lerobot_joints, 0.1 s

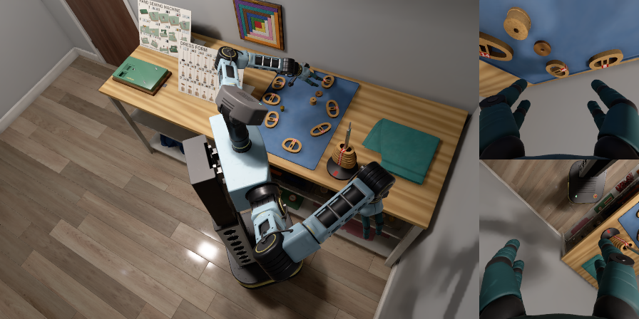R joints 15 134 11 108 -40 99 111, 332 -341 492, 0 0 -100, 0 100 0, 112, tips 19 -66 131, 19 66 131, -19 66 131, -19 -66 131. L joints 54 90 -81 97 -130 29 140, 510 544 130, 64 20 -74, -28 96 2, 93, tips 19 55 131, 19 -55 131, -19 -55 132, -19 54 131. Torso joints 758. Base. Camera 40 -663 1504, -1 53 -85, 96 -25 -16
{"right_j1.pos": 14.9, "right_j2.pos": 134.0, "right_j3.pos": 11.2, "right_j4.pos": 107.8, "right_j5.pos": -39.7, "right_j6.pos": 99.3, "right_j7.pos": 110.6, "right_grip.pos": 100, "right_thumb_x.pos": 18.6, "right_thumb_y.pos": -65.9, "right_thumb_z.pos": 131.2, "right_index_x.pos": 18.6, "right_index_y.pos": 65.7, "right_index_z.pos": 131.2, "right_middle_x.pos": -18.6, "right_middle_y.pos": 65.7, "right_middle_z.pos": 131.2, "right_ring_x.pos": -18.6, "right_ring_y.pos": -65.7, "right_ring_z.pos": 131.2, "left_j1.pos": 53.6, "left_j2.pos": 89.7, "left_j3.pos": -80.5, "left_j4.pos": 97.0, "left_j5.pos": -129.8, "left_j6.pos": 29.2, "left_j7.pos": 140.5, "left_grip.pos": 83, "left_thumb_x.pos": 18.7, "left_thumb_y.pos": 54.7, "left_thumb_z.pos": 131.0, "left_index_x.pos": 18.6, "left_index_y.pos": -54.5, "left_index_z.pos": 131.1, "left_middle_x.pos": -18.6, "left_middle_y.pos": -54.8, "left_middle_z.pos": 131.6, "left_ring_x.pos": -18.6, "left_ring_y.pos": 54.2, "left_ring_z.pos": 130.7, "t1.pos": 758.1, "forward.pos": 0.0, "left.pos": 0.0, "turn_left.pos": 0.0}

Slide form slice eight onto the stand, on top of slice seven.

{"right_j1.pos": 14.8, "right_j2.pos": 134.0, "right_j3.pos": 11.2, "right_j4.pos": 107.8, "right_j5.pos": -39.8, "right_j6.pos": 99.3, "right_j7.pos": 110.6, "right_grip.pos": 100, "right_thumb_x.pos": 18.6, "right_thumb_y.pos": -65.8, "right_thumb_z.pos": 131.2, "right_index_x.pos": 18.6, "right_index_y.pos": 65.7, "right_index_z.pos": 131.2, "right_middle_x.pos": -18.6, "right_middle_y.pos": 65.7, "right_middle_z.pos": 131.2, "right_ring_x.pos": -18.6, "right_ring_y.pos": -65.7, "right_ring_z.pos": 131.2, "left_j1.pos": 53.5, "left_j2.pos": 83.5, "left_j3.pos": -80.4, "left_j4.pos": 82.7, "left_j5.pos": -132.0, "left_j6.pos": 29.8, "left_j7.pos": 148.1, "left_grip.pos": 83, "left_thumb_x.pos": 18.7, "left_thumb_y.pos": 54.9, "left_thumb_z.pos": 130.7, "left_index_x.pos": 18.6, "left_index_y.pos": -55.4, "left_index_z.pos": 130.5, "left_middle_x.pos": -18.6, "left_middle_y.pos": -54.8, "left_middle_z.pos": 131.0, "left_ring_x.pos": -18.6, "left_ring_y.pos": 54.2, "left_ring_z.pos": 130.6, "t1.pos": 758.3, "forward.pos": 0.1, "left.pos": -0.1, "turn_left.pos": 0.0}
